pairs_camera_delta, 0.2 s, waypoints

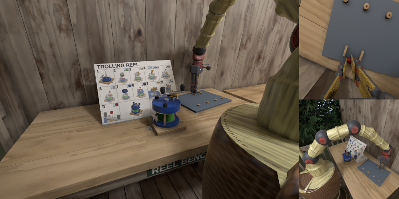R 329 -74 1021, 1 92 38, -65 30 -70, 14. Camera 361, -1 -93 -38

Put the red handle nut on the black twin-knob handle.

position x=-2 y=-22 z=-12 rotation rx=-0.2 ry=-4.2 rz=-1.7 grip=-7
